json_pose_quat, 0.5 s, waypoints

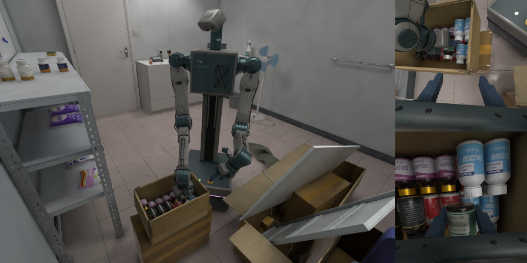R 578 -94 475, -23 -7 -97, -67 74 11, 46. L 596 93 664, -12 -52 -84, -63 69 -34, 63. Camera 1361 95 1354, -87 -13 -47, -16 99 3
{"right": {"position": [0.578, -0.094, 0.475], "rotation": [0.120, 0.363, -0.924, -0.010], "gripper": 0.046}, "left": {"position": [0.596, 0.093, 0.664], "rotation": [0.146, 0.311, -0.908, 0.239], "gripper": 0.063}}

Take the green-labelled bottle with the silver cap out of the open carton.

{"right": {"position": [0.576, -0.092, 0.439], "rotation": [0.111, 0.361, -0.926, 0.007], "gripper": 0.036}}
